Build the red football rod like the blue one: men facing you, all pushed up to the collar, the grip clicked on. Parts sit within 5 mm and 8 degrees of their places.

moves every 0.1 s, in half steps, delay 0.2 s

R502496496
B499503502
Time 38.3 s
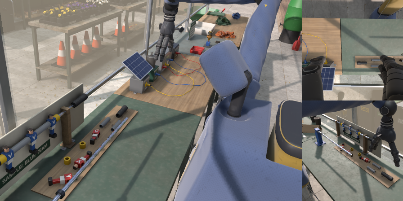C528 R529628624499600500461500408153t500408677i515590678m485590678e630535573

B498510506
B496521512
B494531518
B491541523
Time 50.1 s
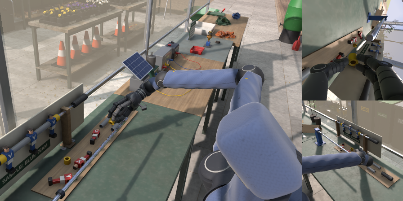C528 R471694551435544438477411461019t500478676i515520678m485519678e618617530

R547484508465506491500
R549484509465506491500
R549484509465506491500
R548484506465504491500
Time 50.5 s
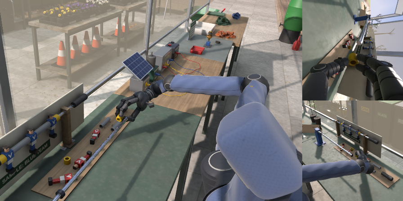C528 R481691554433531432469406488019t500478676i515520678m485519678e625627529

R542486504468502492500
R530488501476500494500
R515492491486500496500
R502494486
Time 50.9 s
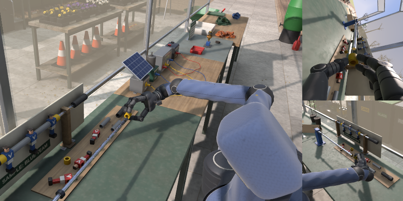C528 R490688555433518428463408512019t500478676i515520678m485519678e633637526

R498496486
R498496490
R498498495
hold
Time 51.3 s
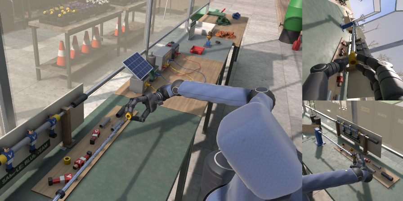C528 R491688553433516428462409515019t500478676i515520678m485519678e635640525

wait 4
R499498497
hold
hold
hold
R501496492496502500500
R500498485492502503500
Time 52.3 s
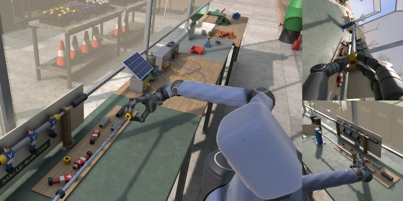C528 R491688553433516428462409515019t500478676i515520678m485519678e635640525

R498498479
R494498475499502502500
R491496472500502500500
R492496470
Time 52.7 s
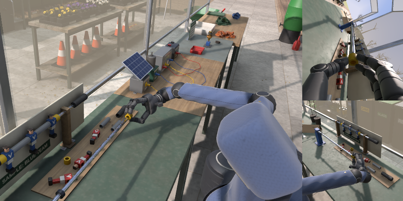C528 R491688550432512428463409519019t500478676i515520678m485519678e637645524

R487498461
R485498456
R486498458
R488498468
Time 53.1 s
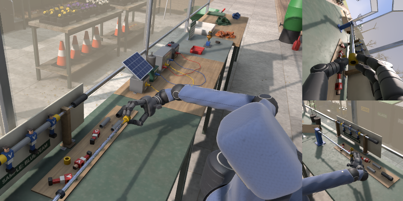C528 R489688544431512428463409519019t500478676i515520678m485519678e639648522

R493496481
hold
hold
hold
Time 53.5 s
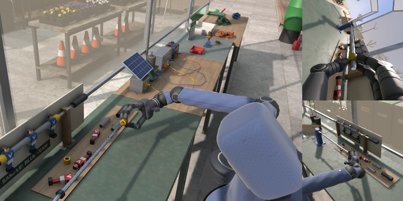C528 R486688537431512428463409519019t500478676i515520678m485519678e641650521

R500498500t500509497i500492497m500493497
R502498501t500501500i500499500m500499500
Rt500499500i500501500m500501500
Rt500497500i500503500m500503500
Rt500497500i500504500m500504500
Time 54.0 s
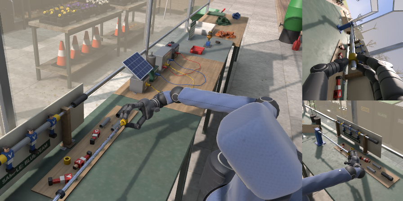C528 R486688538431512428463409519020t500477676i515520678m485519678e641650521

R503496499t500492500i500509500m500510500
R508496506t500492500m500510500
R513496515501500498500t500495500i500506500m500507500
R509496519504500491500t500498500
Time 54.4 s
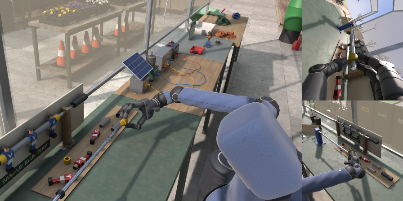C528 R487688538431512428463409519030t500473676i515525678m485524678e641649521

R497498521508500482500
R477502512514502474500e457436522
R462508502517504468500i500499500e450448528
R454508499518504464500t500505499i500496499m500496499e438446529
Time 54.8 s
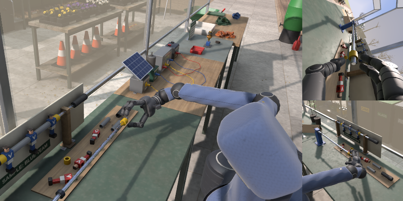C528 R488688542432519429457411517041t500468676i515531678m485531678e639642523

R455508502520504465500t500502500i500498500m500498500e437438528
R456510500520506465500t500506499i500495499m500495499e434444525
R457508498520506465500t500499501i500501501m500500501e429452525
R457510498520508465500i500501500
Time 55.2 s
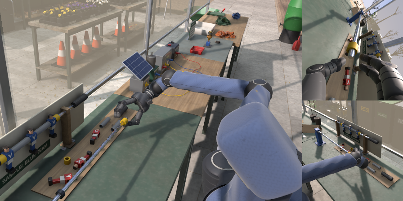C528 R480691543438544435437422508037t500470676i515529678m485529678e628630528

R456512500522508466500
R458512501522508466500m500501500
R459512499522510466500
R459512499523510469500
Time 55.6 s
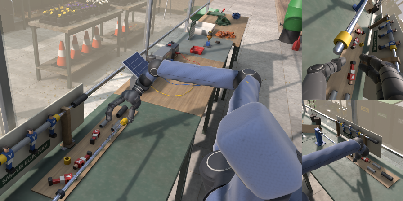C528 R470694544449567446420440502037t500470677i515529678m485529678e614622532

R459512499523510469500
R457514498525510470500
R460514497524510471500
R472506498518508480500
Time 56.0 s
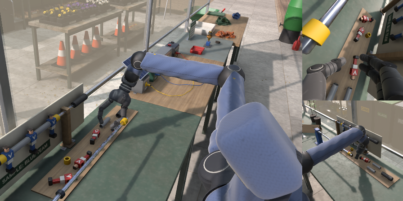C528 R462698545463585461408460500038t500469677i515529678m485530678e597622537

R486500498509504489500
R495498498505502494500e476510504
R495500496504502495500e475498502
R495500498504502495500e478492501
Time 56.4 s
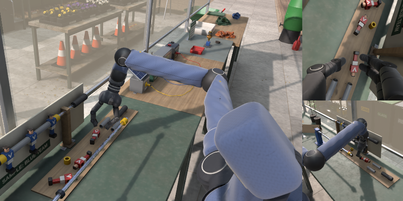C528 R456701545475593474403475502038t500469677i515529678m485530678e583629541

R494500499504502495500e478492501
R494498499506502496500e478492501
R495498498506502496500e480488500
R495498498504502495500e480486500
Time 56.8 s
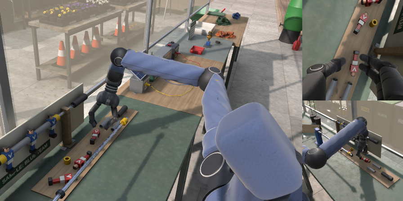C528 R454702545478595477402478502038t500469677i515529678m485530678e579627541

R495500498504502495500e480488500
R493500497504502495500e480490500
R495500498505502494500e474488499
R495500498507502494500e474488499
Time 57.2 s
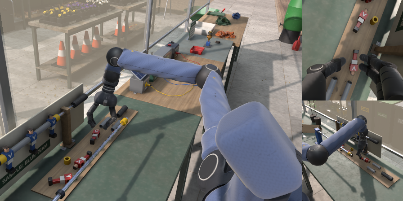C528 R453702545481596480402482503038t500469677i515529678m485530678e575624541

R493500497507502494500e478488499
R492500499504502495500e477486498
R494500499504504495500e477478496
R492500499507504494500
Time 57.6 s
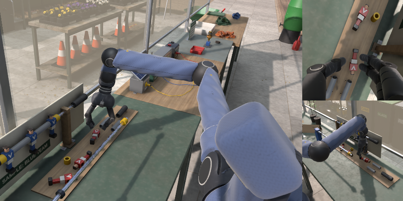C528 R451703545486598485401486504038t500469677i515529678m485530678e570620540

R493500497507502494500
R493500497504502495500
R495500498504502495500
R492502499507504494500e466452487
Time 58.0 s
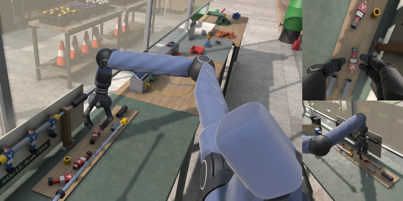C528 R449704545490599489401490506038t500469677i515529678m485530678e565614539

R486504498510504492500e453430478
R484506497512506488500e434424472
R485510495511504490500e439440474
R492512499507502494500e460464482
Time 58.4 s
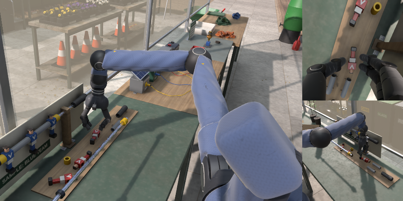C528 R447705546495600494400495508038t500469677i515529678m485530678e558603536

R500512500e480482491
R503508499e490488493
Re493492497
R502498496
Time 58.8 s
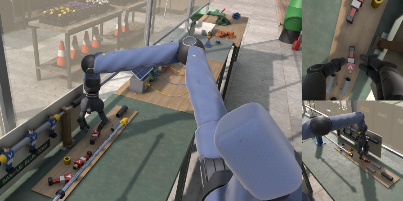C528 R444709546501600500400501510038t500469677i515529678m485530678e549592531

hold
hold
hold
hold
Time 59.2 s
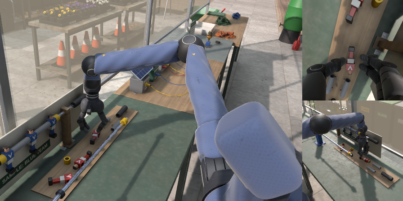C528 R444709546500600499400500510038t500469677i515529678m485530678e549591531

R503496497
R505496498
hold
hold
hold
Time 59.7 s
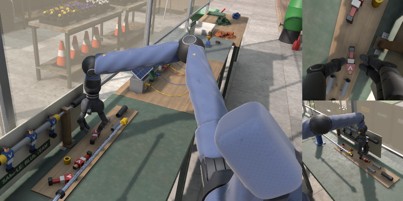C528 R444709546500600499400500510038t500469677i515529678m485530678e549591531

R504510495
R507524494502502501500t500505500i500496500m500495500
R507542494
R506548496t500506500i500496500m500494500
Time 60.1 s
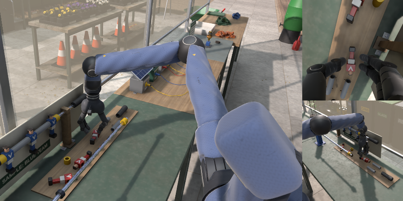C528 R445711545500600499400500510038t500470677i515529678m485530678e549592531

R504540495t500505500i500496500m500494500
R503524497t500505500i500496500m500494500
Rt500505500i500496500m500494500
Rt500505500i500496500m500494500
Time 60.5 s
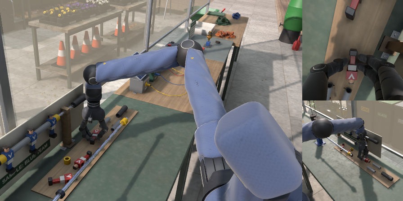C528 R446721545500600500401500511024t500477677i515524678m485523678e549596533

R501496498t500501500i500496501m500499500
Ri500496500m500500499
Ri500495500
Ri500494499
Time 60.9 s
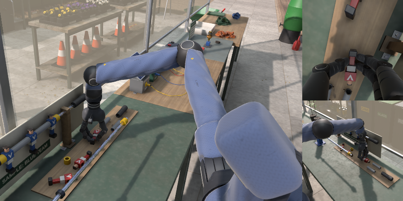C528 R446721545500600500401500510018t500479677i515520678m485520679e549597533

Rt500505498i500498499m500496499
Rt500513495i500494497m500490497
Rt500519492i500489495m500485495
Rt500520492i500486495m500484494
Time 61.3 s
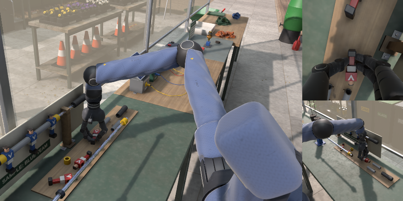C528 R446722545500600500401500511017t500479677i515516678m485520678e549597533

R503494497
R503482497t500518492
R504470500i500487495m500483494
R512458503503496503500e519486498
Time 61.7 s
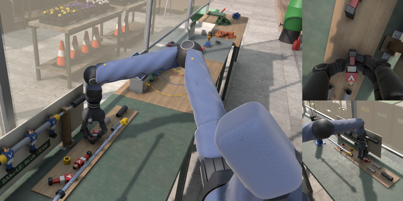C528 R446721545500600500401500511014t500482676i515516678m485520678e549597533

R523452508504492506500e536470492
R529454513505490509500e545458488
R532468517504488511500e549464489
R534480518504486511500e552472491
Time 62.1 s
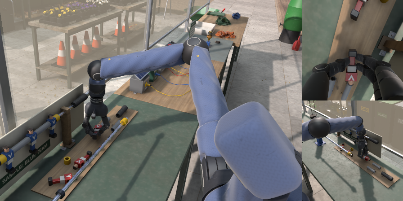C528 R448714546497600501400497508014t500482676i515516678m485519678e554593532

R536486518506486511500e553472489
R539484520507486514500e557462482
R548478524510482518500e566444471
R556474527511480518500e568432461
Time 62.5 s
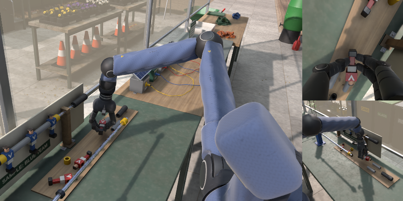C528 R455709551487599505401488496014t500482676i515516678m485519678e566585529

R562476528515478520500e572436458
R562478528514476522500e584460466
R561480526516476523500e594482472
R561482521518476524500e596492473
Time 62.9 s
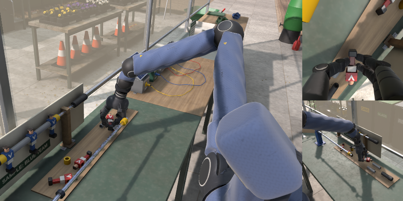C528 R466705557473596511405475479014t500482676i515516678m485519678e581570521

R559486516521478523500
R557486510521478523500
R553488504523478522500
R551492503523478522500
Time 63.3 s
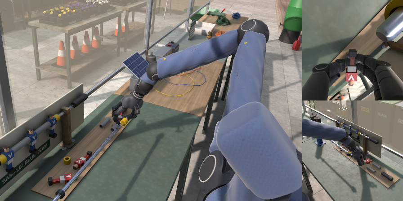C528 R478702563455588517416465459014t500482676i515516678m485519678e602566514

R548494500523480522500
R544494496525480522500
R539494491526482521500
R534494489527482519500
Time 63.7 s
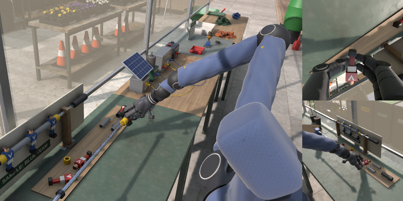C528 R489700564439576523430461440014t500482676i515516678m485519678e620567508

R526494486528482520500
R519496482528484520500
R513496477529486518500e530534502
R507494475530486516500e515526507
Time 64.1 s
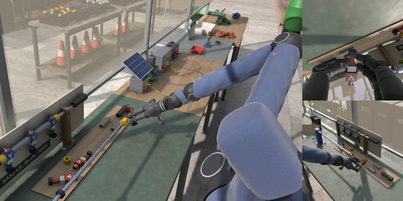C528 R495699561426561528444466424014t500482676i515516678m485519678e634572503

R502494472532486517500e517538512
R498496471532486517500
R499496469532488517500
R497496468532490517500
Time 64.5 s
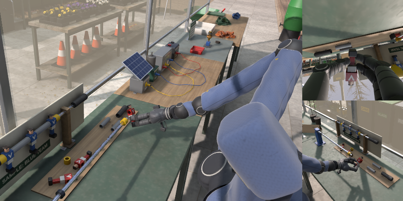C528 R496698556416545532456479413014t500482676i515516678m485519678e639578503

R495496472529492513500
R494496475524494511500
R495498478515496507500
R494500480
